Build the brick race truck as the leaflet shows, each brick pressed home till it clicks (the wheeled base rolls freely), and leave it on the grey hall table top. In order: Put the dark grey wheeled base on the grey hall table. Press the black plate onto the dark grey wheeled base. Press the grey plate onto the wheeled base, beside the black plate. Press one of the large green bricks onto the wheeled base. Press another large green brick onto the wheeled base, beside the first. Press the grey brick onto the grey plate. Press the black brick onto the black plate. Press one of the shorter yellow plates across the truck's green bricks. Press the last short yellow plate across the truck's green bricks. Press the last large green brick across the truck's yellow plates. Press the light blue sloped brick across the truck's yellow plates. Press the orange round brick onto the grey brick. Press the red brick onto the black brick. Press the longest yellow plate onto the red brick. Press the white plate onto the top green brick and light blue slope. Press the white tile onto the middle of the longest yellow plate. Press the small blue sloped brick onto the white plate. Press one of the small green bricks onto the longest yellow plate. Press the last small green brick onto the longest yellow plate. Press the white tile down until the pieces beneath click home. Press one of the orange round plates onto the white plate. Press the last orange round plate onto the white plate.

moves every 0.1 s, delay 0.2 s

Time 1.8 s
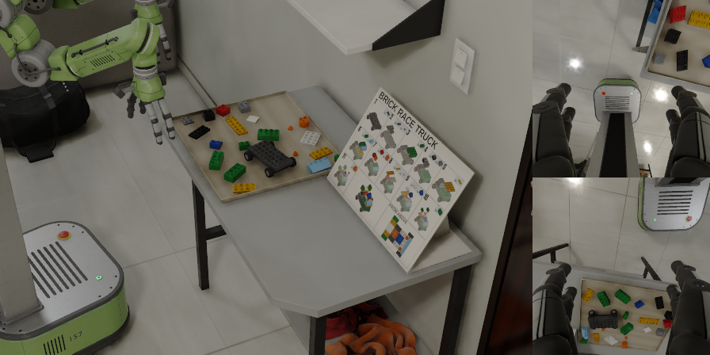C537 R424805702500600500440500580126t518426647i518574647m482574647r482426647e353768715 L412806804500600500560500420126t518574647i518426647m482426647r482574647e337758796

R499499500 L499499500
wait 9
R499501500 L499502500
R499506500e500507500 L499506500e500507500
R499513500e500514500 L498512500e500514500
R498519500e499520500 L498519500e499519500
R498524500e499523500 L499524500e499522500
R499527500e499525500 L499527500e500524500
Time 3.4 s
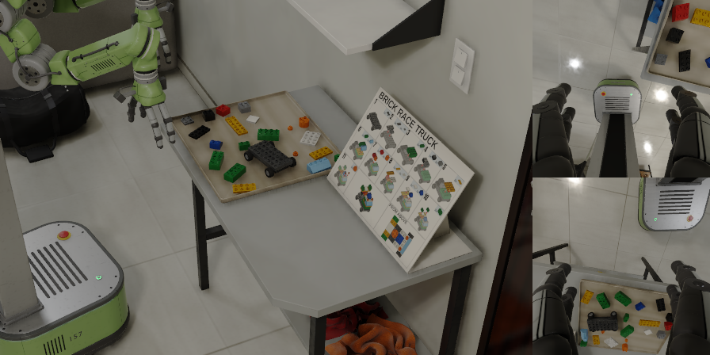C537 R424811702500600500440500580126t518426647i518574647m482574647r482426647e353773715 L412811804500600500560500420126t518574647i518426647m482426647r482574647e337763796

R499525500e499524500 L499525500e500524500
R499522500e500523500 L499522500e500523500
R499522500e500523500 L499521500e500523500
R499521500e500523500 L499521500e500523500
R499522500e500523500 L499522500e500523500
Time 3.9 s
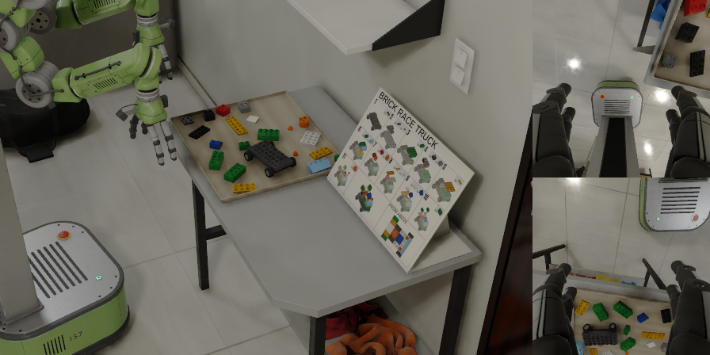C537 R424824702500600500440500580126t518426647i518574647m482574647r482426647e352786715 L412825804500600500560500420126t518574647i518426647m482426647r482574647e337776796

R499522500e500523500 L499523500e500523500
R499522500e500523500 L499523500e500523500
R499521500e500523500 L499522500e500523500
R499521500e500523500 L499521500e500523500
R499520500e500522500 L499520500e500522500
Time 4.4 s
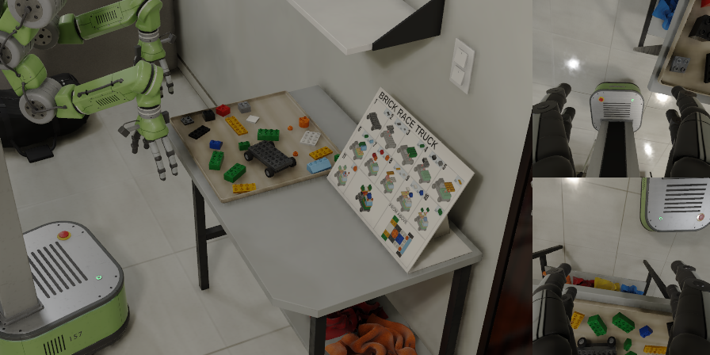C537 R424837702500600500440500580126t518426647i518574647m482574647r482426647e352798715 L412837804500600500560500420126t518574647i518426647m482426647r482574647e337788796

R499517500e500519500 L499516500e500520500
R499510501e500513500 L499510500e500514500
R498504501
hold
hold
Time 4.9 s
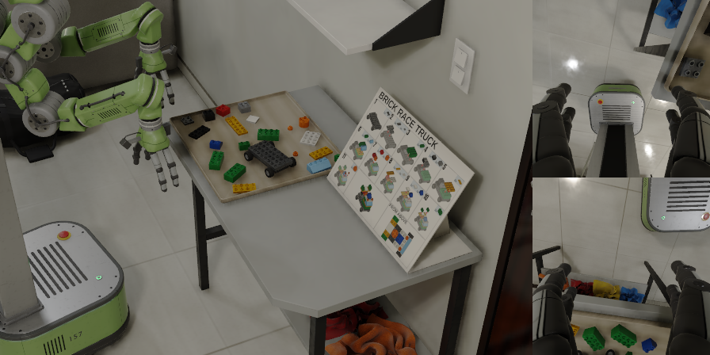C537 R424844702500600500440500580126t518426647i518574647m482574647r482426647e353806715 L412844804500600500560500420126t518574647i518426647m482426647r482574647e337797796

hold
R500499499 L499500501t500499500i500501500m500501500r500499500
R505498498 L498498504500496500500t500494500i500506500m500506500r500494500
R511497496 L497496508500492500500t500488500i500512500m500512500r500488500
R521495493500501500500 L495495516500484500500t500488500i500512500m500512500r500488500
R531492489500502499500 L493494524500477500500t500491500i500511500m500511500r500489500
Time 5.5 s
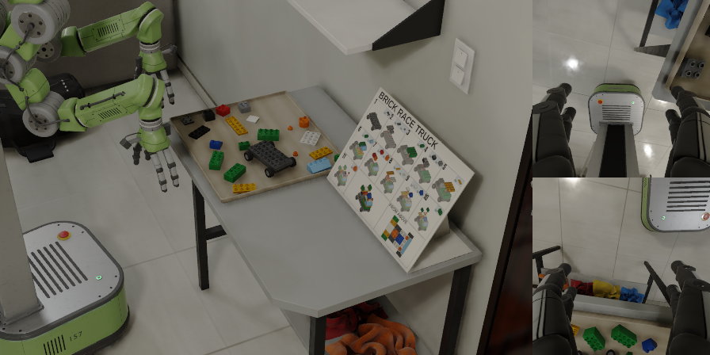C537 R426844702500600500440500580126t518426647i518574647m482574647r482426647e355806715 L412844805500600500563500422125t518570647i518430647m482430647r482570647e337796797

R540490485500503499500 L491493533500468500500t500494500i500511500m500511500r500489500
R543489481500503500500 L490493540500460500500t500495500i500511500m500511500r500489500
R540489480500504500500 L489494543500457500500t500495500i500511500m500511500r500489500
R534490481499504499500 L489496543501457500500t500494500i500504500m500504500r500496500
R527491482499503498500 L489497543501457500500t500493500i500504500m500504500r500496500
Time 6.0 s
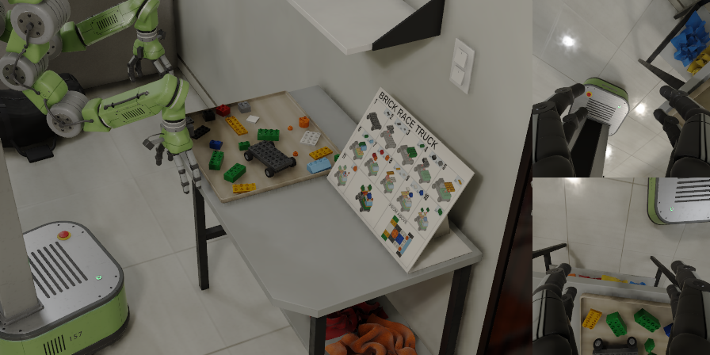C537 R445840694499600501444499583126t518426647i518574647m482574647r482426647e377802710 L408840821500600499595500467093t518557647i518448647m482448647r482552647e336797803

R520493483500503499500 L488498544500457500500t500499500i500504500m500504500r500496500
R513495484500503499500 L489498544500457500500t500492501i500519499m500519499r500481499
R509496485499503499500 L489500542500458500500t500499500i500501500m500501500r500499500
R504497488499503499500 L490501536501464500500t500494500i500505500m500505500r500495500
R500498492500503500500 L492501528501472500500t500500499i500491500m500491500r500509500
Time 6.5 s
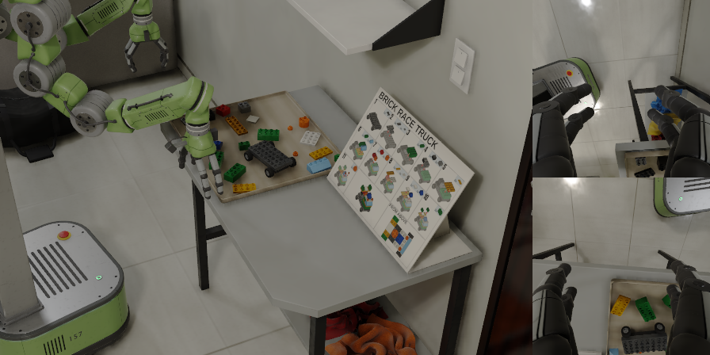C537 R457836685500600500449500586126t518426647i518574647m482574647r482426647e388800705 L402839845500600499589500545072t518549647i518460647m482460647r482540647e336798812

R498499495 L495500519500481500500
R498499497 L497500511500489500500
L497500505500495500500
hold
R499499500
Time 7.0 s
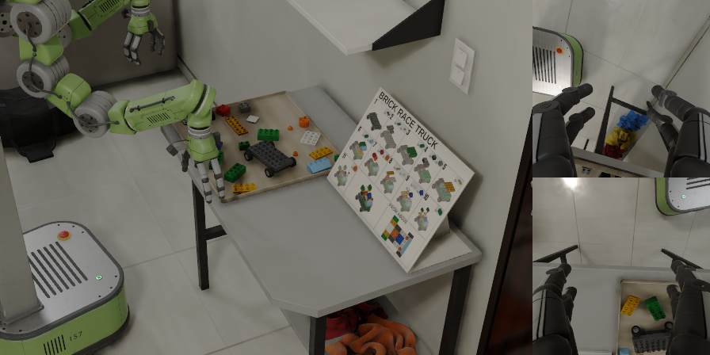C537 R458836682500600500452500588126t518426647i518574647m482574647r482426647e389799704 L400840856500600499565500576078t518547647i518454647m482454647r482546647e337798816

Re494484503
Re494484503
hold
R498498500
Re493484502
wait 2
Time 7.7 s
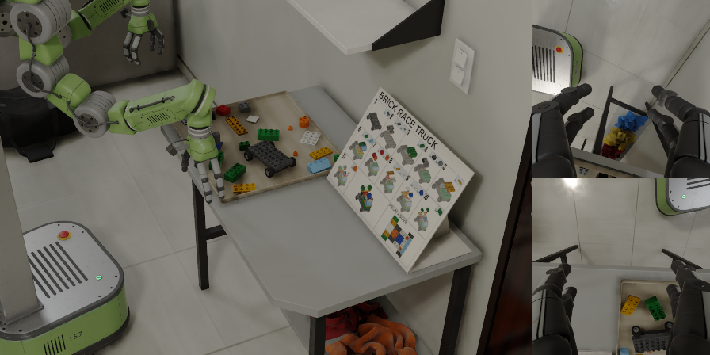C537 R458836682500600500452500588126t518426647i518574647m482574647r482426647e389799704 L399840856500600500565500576078t518547647i518453647m482453647r482547647e337798816

B500498500
B501494499
B502487497
R500500499 B503480495
B503473493
B504467492
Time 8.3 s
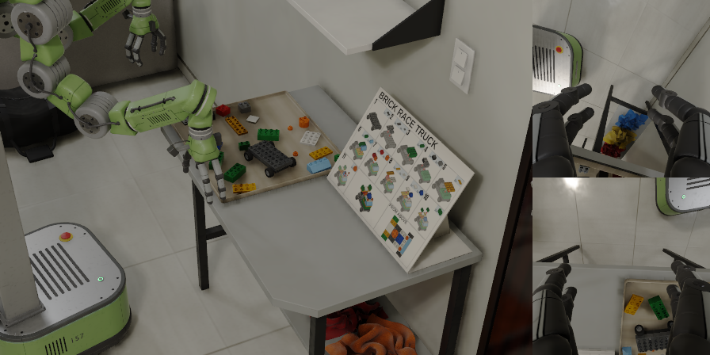C537 R461835676500600500453500588126t518426647i518574647m482574647r482426647e392799700 L405840851501600499565500576078t518547647i518453647m482453647r482547647e341798812

B505461490
B505455489
B505450488
L499499499 B506446488
B507443486
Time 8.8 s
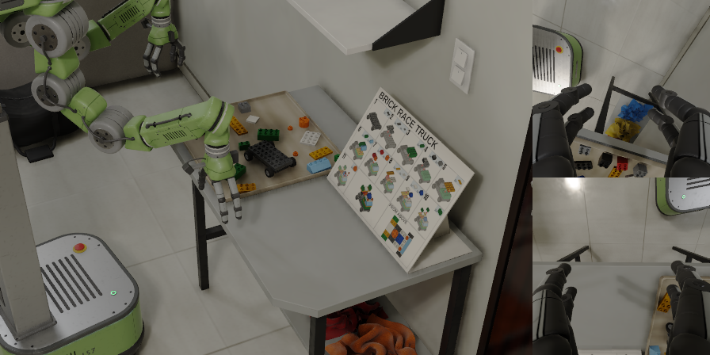C537 R475835653500600500456500590126t518426647i518574647m482574647r482426647e405799681 L425840830500600499568500573078t518547647i518453647m482453647r482547647e359798795

B507440485
B507437485
B508435485
B508435484
B507435484
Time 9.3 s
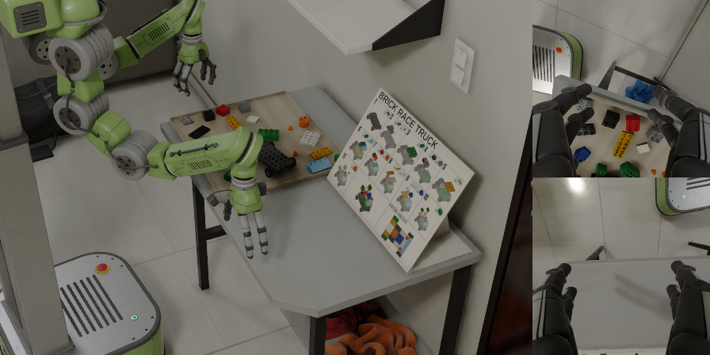C537 R490836623500600500461500592126t518426647i518574647m482574647r482426647e424799653 L450840803500600499572500570078t518547647i518453647m482453647r482547647e384798768

B507435484
B507436485
B507439485
B507442486
B507446487
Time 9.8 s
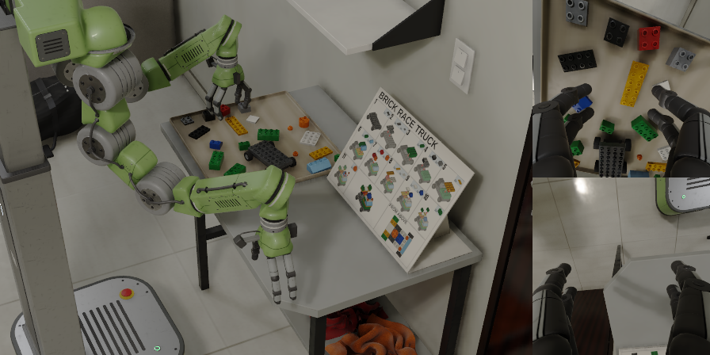C537 R507836587500600500466500594126t518426647i518574647m482574647r482426647e442799621 L476840769500600500576500565078t518547647i518453647m482453647r482547647e408798739

B506450488
B506454489
B505459490
B504466492
B503472493
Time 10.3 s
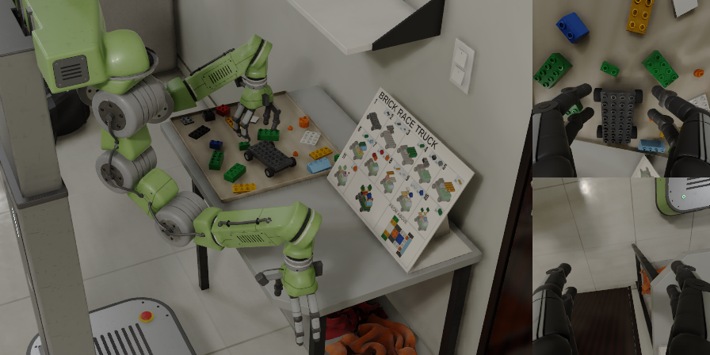C537 R518836560500600500470500596126t518426647i518574647m482574647r482426647e455799596 L495840743500600500579500562078t518547647i518453647m482453647r482547647e426798716

B503478495
B502485496
B501492498
hold
hold
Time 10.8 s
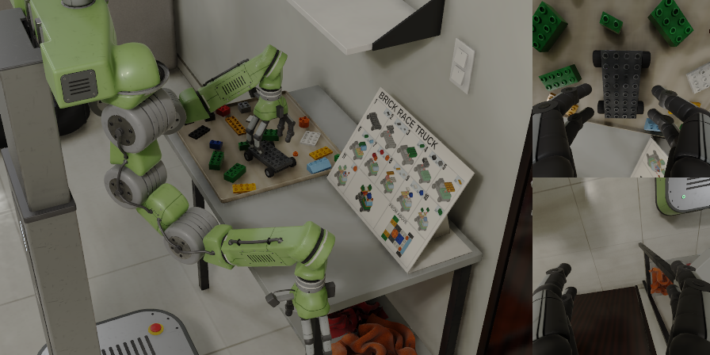C537 R522836549500600500472500596126t518426647i518574647m482574647r482426647e459799586 L503840732500600500580500560078t518547647i518453647m482453647r482547647e433798706

hold
hold
hold
L499501500
L498502502
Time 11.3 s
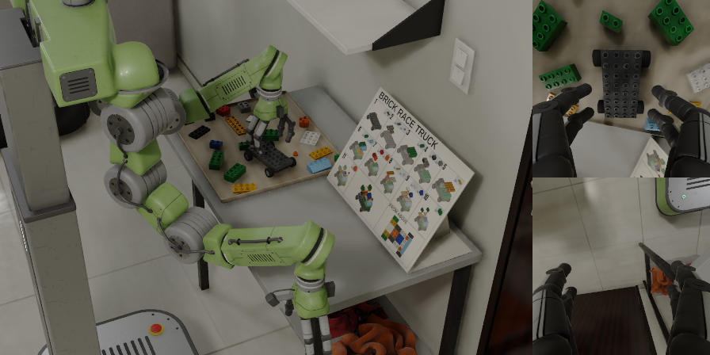C537 R522836549500600500472500596126t518426647i518574647m482574647r482426647e460799586 L503840732500600499580500561078t518547647i518453647m482453647r482547647e433798706

L497502503500499500500
L497504503
L497514502
L498523501
L499524500
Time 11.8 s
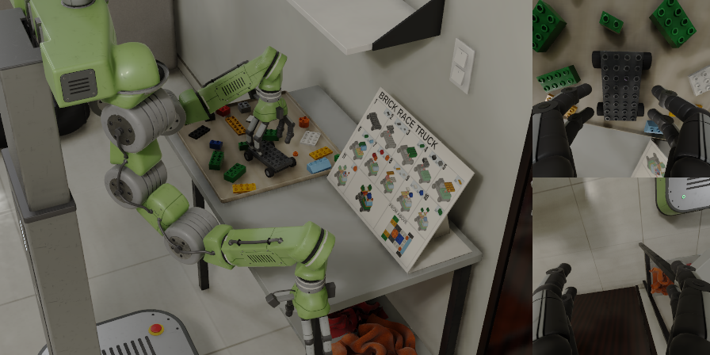C537 R522836549500600500472500596126t518426647i518574647m482574647r482426647e460799586 L502843733500600500579500561078t518547647i518453647m482453647r482547647e432799706

L499519500t500496500i500503500m500503500r500497500
L499512501t500491493i500508492m500508492r500492492
L499507501t500488488i500512488m500512488r500488488
Lt500491496i500507500m500507500r500493500
Lt500492500i500513500m500513500r500487500
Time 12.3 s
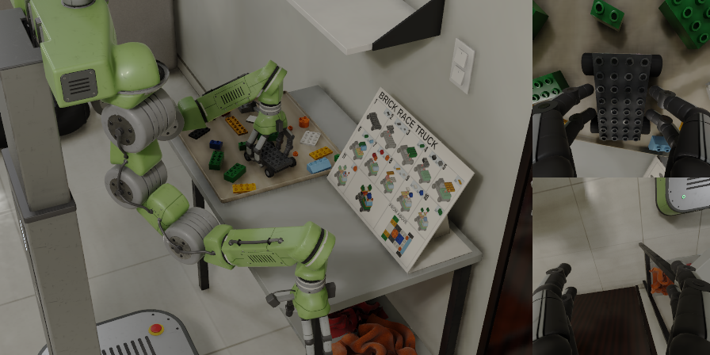C537 R522836549500600500472500596126t518426647i518574647m482574647r482426647e460799586 L502852733500600500579500561062t518539641i518461641m482461641r482539641e431802706

Lt500487502i500521500m500521500r500479500
Lt500485498i500525494m500525494r500476494
Lt500485497
Lm500523494
Lt500485497
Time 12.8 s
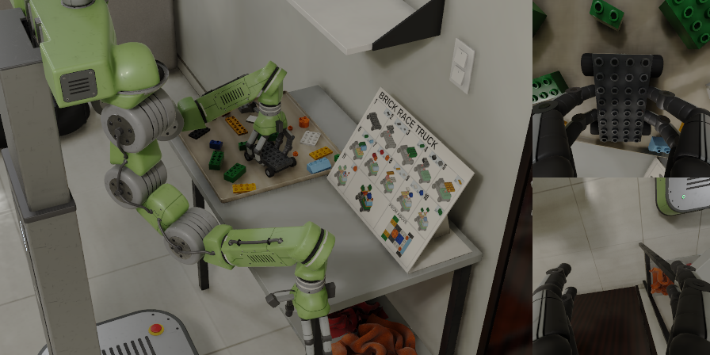C537 R522836549500600500472500596126t518426647i518574647m482574647r482426647e460799586 L502852733500600500579500561058t518537642i518463643m482463643r482537643e431803706

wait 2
L499498500
L499496500
L499492500500500500500
L499488500
L500486496500497500500
L502486491500493500500
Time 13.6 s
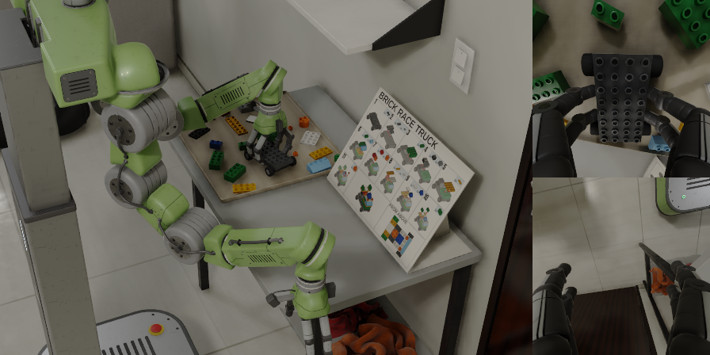C537 R522836549500600500472500596126t518426647i518574647m482574647r482426647e460799586 L502850733500600500579500561058t518537642i518463643m482463643r482537643e431802705

L505486482500488500500
L507488473500482500500
L509490462500474500500
L512493454500468500500
L513498450499465500500
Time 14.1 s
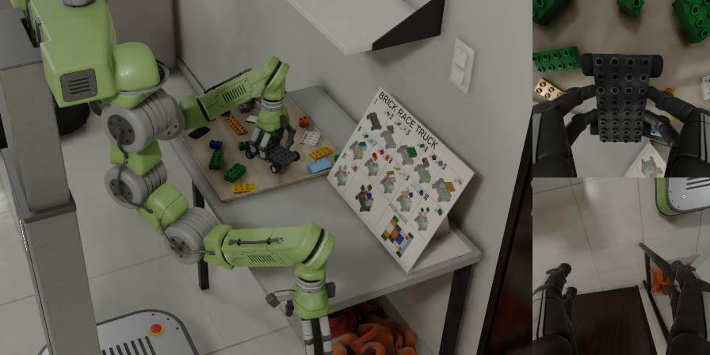C537 R522836549500600500472500596126t518426647i518574647m482574647r482426647e460799586 L505844724500600500563500577058t518537642i518463643m482463643r482537643e433801702

L513503450499465500500
L513509450499465500500
L513512452500466500500
L510512459500471499500
L507511468499477499500
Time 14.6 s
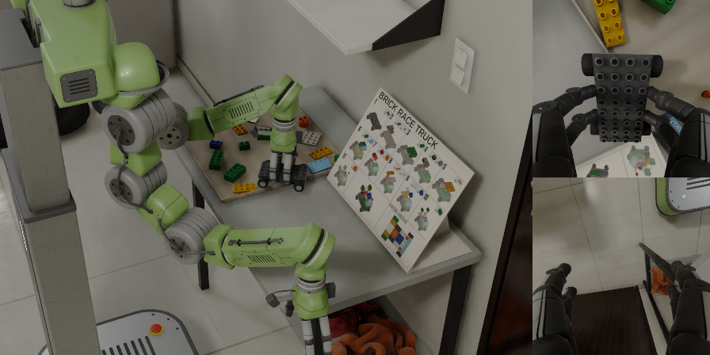C537 R522836549500600500472500596126t518426647i518574647m482574647r482426647e460799586 L512846697500600500505500600058t518537642i518463643m482463643r482537643e439802692

L505509478499484499500
L503507488499490499500
L500507495
L499507499
L499506500500500500500
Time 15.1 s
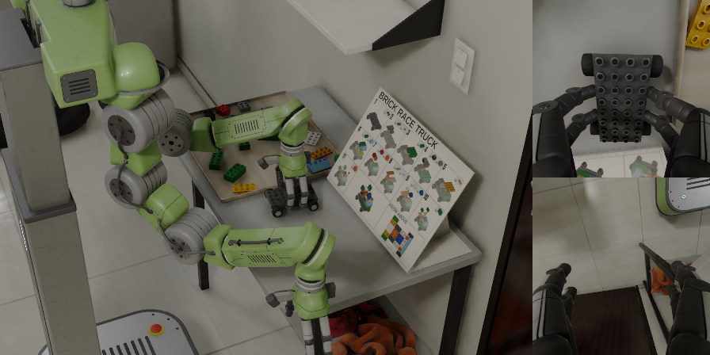C537 R522836549500600500472500596126t518426647i518574647m482574647r482426647e460799586 L516851684500600500473500596058t518537642i518463643m482463643r482537643e440803688

L499504501
hold
hold
hold
hold
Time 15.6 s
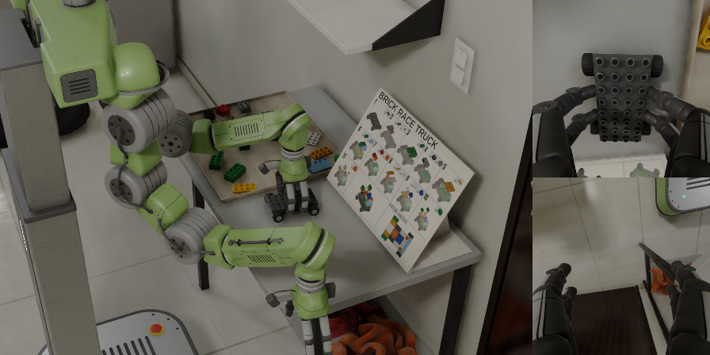C537 R522836549500600500472500596126t518426647i518574647m482574647r482426647e460799586 L516854683500600500472500596058t518537642i518463643m482463643r482537643e440803688

hold
hold
hold
L499500501t500492499i500512498m500512498r500488498
Lt500501500i500501500m500501500r500499500
Lt500501502i500499502m500499502r500501502
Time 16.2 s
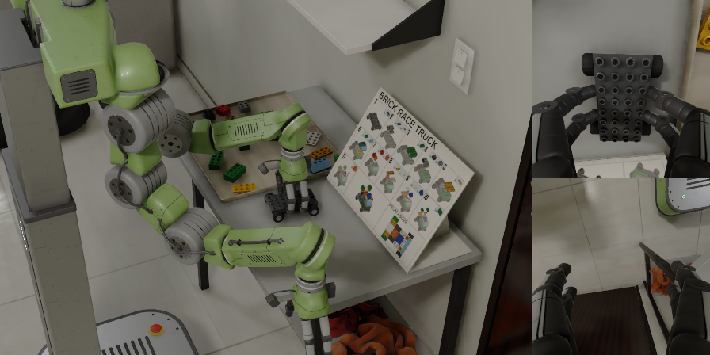C537 R522836549500600500472500596126t518426647i518574647m482574647r482426647e460799586 L516854683500600500472500596058t518537642i518463643m482463643r482537643e440803688

Lt500501503i500499503m500499503r500501503
Lt500502503i500499504m500499504r500501504
Lt500502502i500498503m500498503r500502503
Lt500503501i500497502m500497502r500503502
Lt500503501r500503501
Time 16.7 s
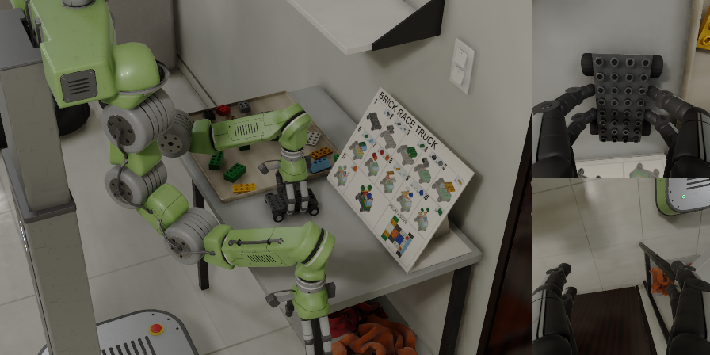C537 R522836549500600500472500596126t518426647i518574647m482574647r482426647e460799586 L516854684500600500472500596065t518541646i518459647m482459647r482541647e440803688

Lt500504501i500496500m500496500r500504500
Lt500504500i500496499m500496499r500504499
Lt500503500
Li500497500m500497500r500503500
Lt500501500i500498500m500498500r500502500
Lt500501500
hold
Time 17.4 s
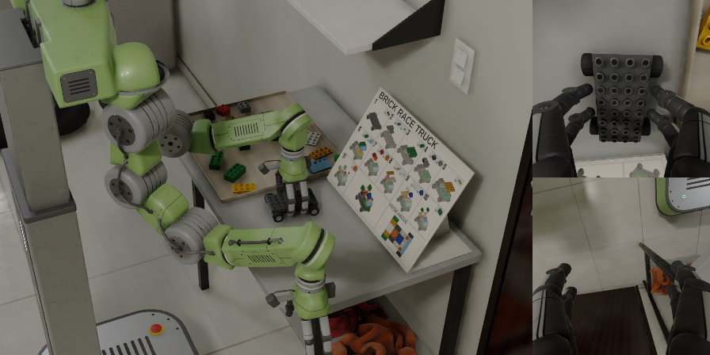C537 R522836549500600500472500596126t518426647i518574647m482574647r482426647e460799586 L516854684500600500472500596077t518547647i518453647m482453647r482547647e440803688

hold
L499495501
L499490501
L498483500
L498478501t500497500i500503500m500503500r500497500
L496481504500499500500t500492493i500508493m500508493r500492493
L493488509500498500500t500488488i500512488m500512488r500488488
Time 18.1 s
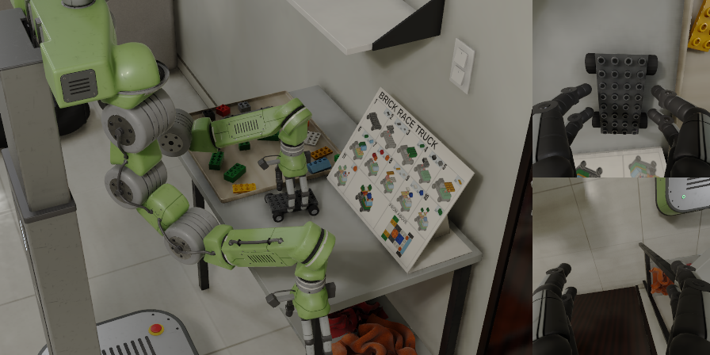C537 R522836549500600500472500596126t518426647i518574647m482574647r482426647e460799586 L516848684500600500472500596077t518546647i518453647m482453647r482547647e440802688

L486492518500496500500t500488485i500513485m500513485r500487485
L479493527500495500500t500490489i500511489m500511489r500489489
L471495537500493501500t500493494i500503494m500503494r500497494
L466496544500491501500t500496498i500503498m500503498r500497498
L464498548500490500500t500497500i500503500m500503500r500497500
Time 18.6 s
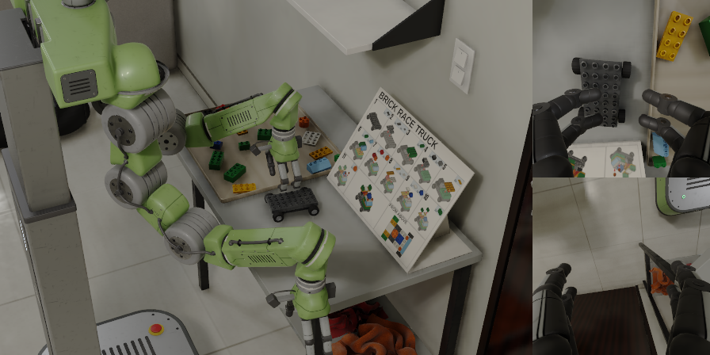C537 R522836549500600500472500596126t518426647i518574647m482574647r482426647e460799586 L507843695500600500465500594043t518529631i518471631m482471631r482529631e434804693

L463499548500490500500t500502506i500506499m500506499r500494499
L463500548500490501500t500507505i500502500m500502500r500498500
L463501549501490501500t500499499
L463502549501491501500
L462504549501491501500
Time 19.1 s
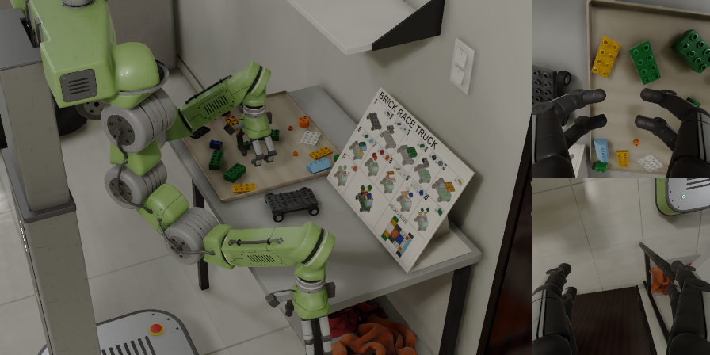C537 R522836549500600500472500596126t518426647i518574647m482574647r482426647e460799586 L488842720501600499448501586042t518532635i518474630m482474630r482526630e419807699

L463504549500490501500
L463505549500490501500
L463506549501490501500
L462507549501490500500
L463507548501490500500
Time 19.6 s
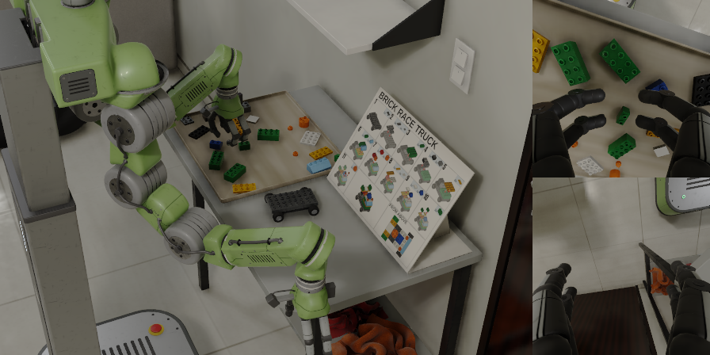C537 R522836549500600500472500596126t518426647i518574647m482574647r482426647e460799586 L468845746500600499434501575037t518527631i518473630m482473630r482527630e410808703

L464507547501491501500
L469507541501492501500
L475506533501494500500
L483505522501496501500
L490502513501497501500
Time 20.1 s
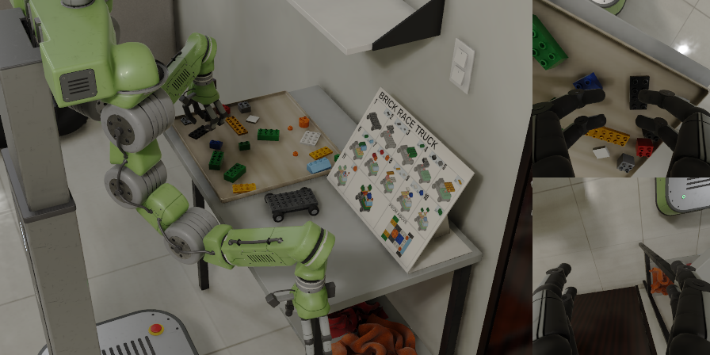C537 R522836549500600500472500596126t518426647i518574647m482574647r482426647e460799586 L451848768501600499423501564037t518527631i518473630m482473630r482527630e408809709

L495501505
hold
L499499500
hold
L499500500
L499504499
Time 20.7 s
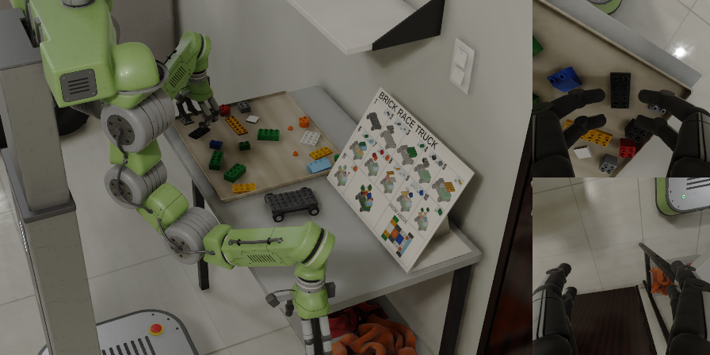C537 R522836549500600500472500596126t518426647i518574647m482574647r482426647e460799586 L449849771500600500422500562037t518527631i518473630m482473630r482527630e408809710

L500508498
L500514498
L499520499
L499520500
L499516500
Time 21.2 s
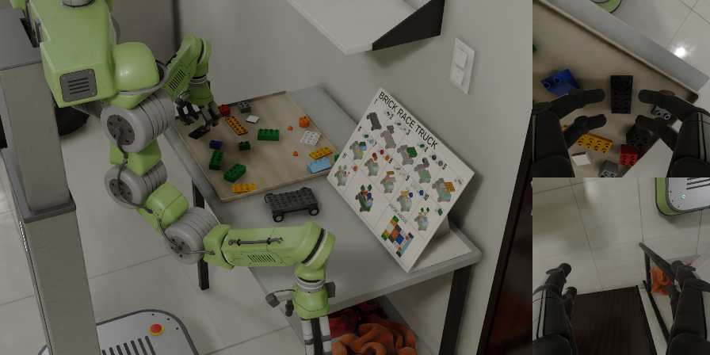C537 R522836549500600500472500596126t518426647i518574647m482574647r482426647e460799586 L449855770500600500422500562037t518527631i518473630m482473630r482527630e407811709

L499510499
L499506499
hold
hold
hold
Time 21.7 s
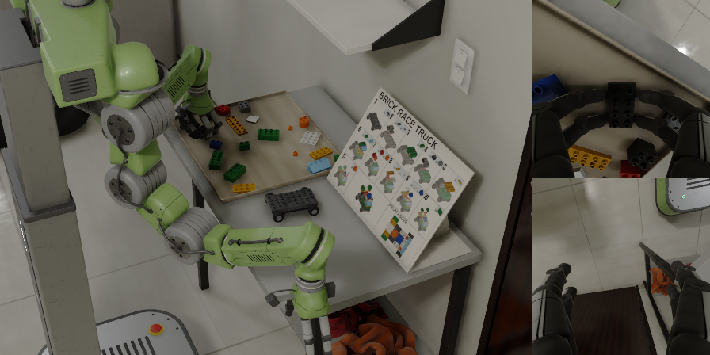C537 R522836549500600500472500596126t518426647i518574647m482574647r482426647e460799586 L449860771500600500422500562037t518527631i518474630m482474630r482527630e406812708

L499499500t500495500i500505500m500505500r500495500
L499497500t500490500i500510500m500510500r500490500
Lt500499499i500503499m500503499r500497499
Lt500498498i500505498m500505498r500495498
Lm500503498r500497498
Lt500497499m500504499r500496499
Li500504499r500496499
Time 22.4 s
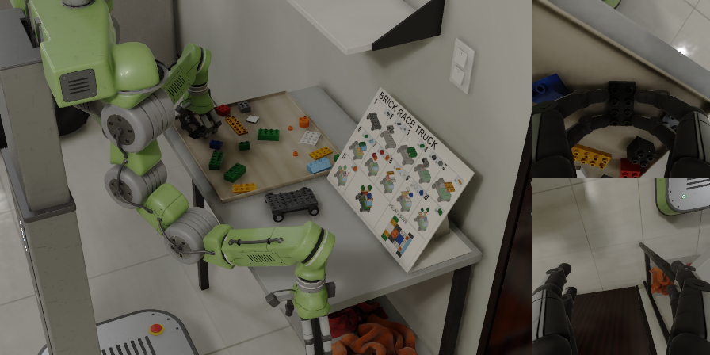C537 R522836549500600500472500596126t518426647i518574647m482574647r482426647e460799586 L449859771500600500422500562027t518522629i518479629m482479629r482521629e406812708

Lt500497500m500505499r500495499
Lt500497499i500506498m500506498r500494498
L499500500
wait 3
L499496500
L499492500
L499485500
L499481499
L502484496500503499500
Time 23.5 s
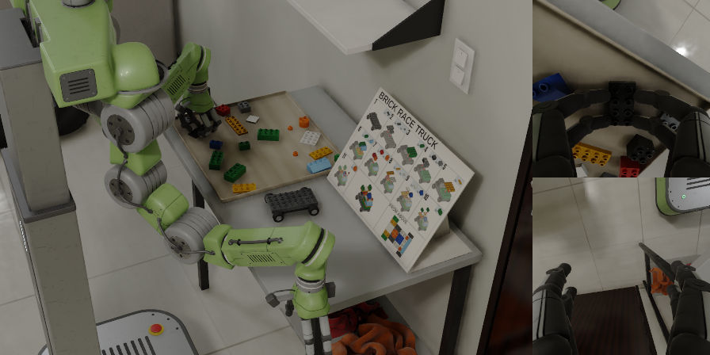C537 R522836549500600500472500596126t518426647i518574647m482574647r482426647e460799586 L449857770500600500422500562026t518521630i518480630m482480630r482521630e406811709

L505490491500507500500
L510494482500512500500
L516495474500518500500
L522495463499526500500
L526495455499532500500
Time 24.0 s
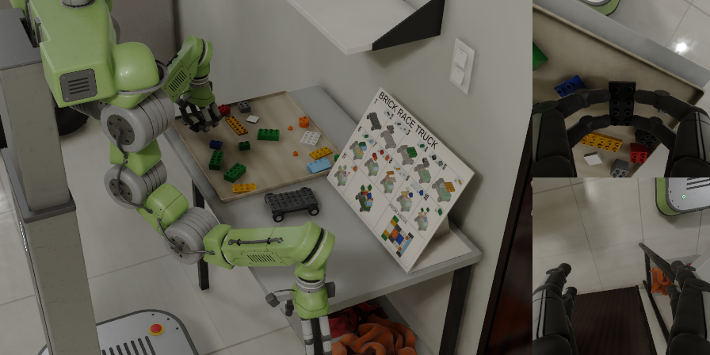C537 R522836549500600500472500596126t518426647i518574647m482574647r482426647e460799586 L452851765500600501431500572026t518521630i518480630m482480630r482521630e407810706

L528496451500534500500
L529497450500534500500
L529497451499534499500
L529498451499534499500
L529499451499535499500
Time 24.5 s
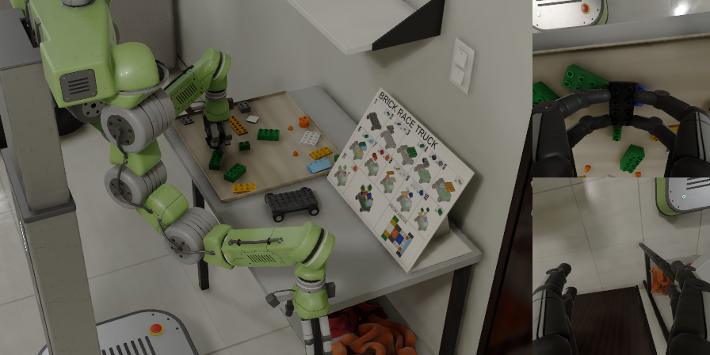C537 R522836549500600500472500596126t518426647i518574647m482574647r482426647e460799586 L467849741499600501482499598026t518521630i518480630m482480630r482521630e407809699

L529499451499535500500
L529499451499534500500
L529499451499534499500
L529500451499534499500
L529501451499534499500
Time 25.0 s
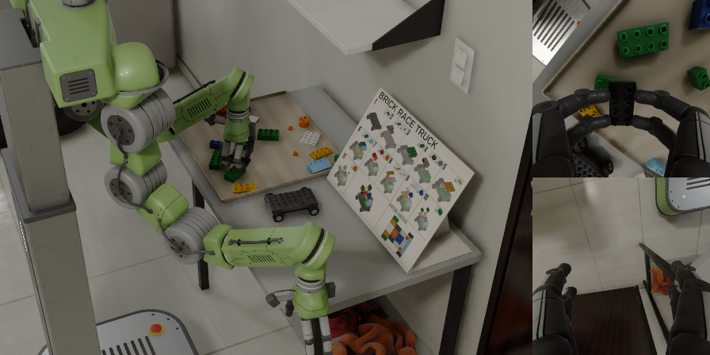C537 R522836549500600500472500596126t518426647i518574647m482574647r482426647e460799586 L483848714499600501545500589026t518521630i518480630m482480630r482521630e413808695

L529501451499534499500
L529501453499534499500
L525501460499529500500
L519500468499523499500
L512500479499515499500
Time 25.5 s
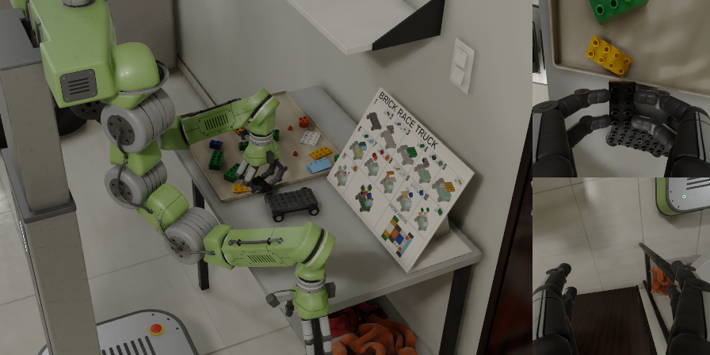C537 R522836549500600500472500596126t518426647i518574647m482574647r482426647e460799586 L499849689500600501589500546026t518522630i518480630m482480630r482521630e426804690

L507500488499509499500
L503499495
hold
hold
hold
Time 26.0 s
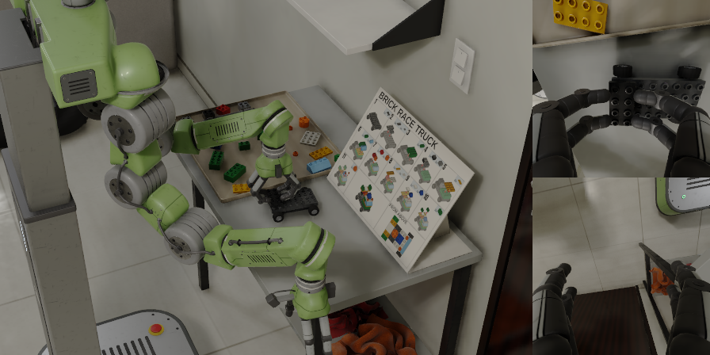C537 R522836549500600500472500596126t518426647i518574647m482574647r482426647e460799586 L504849680500600500596500527026t518522630i518480630m482480630r482521630e429803688

L500501500
L501503499
L500503500
L499502501
L499502501
hold
